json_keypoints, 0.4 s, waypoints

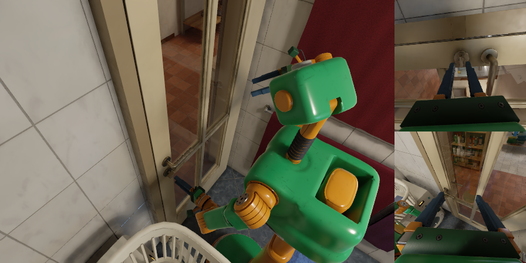R 284 -204 1349, 74 43 -52, 42 -90 -14, 80. L 422 88 913, 100 -7 -6, 6 0 100, 26. Camera 50 474 1894, 38 -53 -76, -79 -61 3
{"right": {"points": [195.4, -255.3, 1411.4, 262.7, -159.1, 1355.6, 305.0, -248.7, 1341.8]}, "left": {"points": [302.8, 96.7, 920.2, 423.8, 88.4, 935.9, 420.9, 88.6, 889.6]}}

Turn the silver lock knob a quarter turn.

{"right": {"points": [195.8, -255.5, 1411.2, 263.2, -159.4, 1355.4, 305.4, -249.0, 1341.7]}, "left": {"points": [338.3, 93.6, 919.1, 459.0, 84.2, 932.9, 456.4, 84.4, 890.6]}}
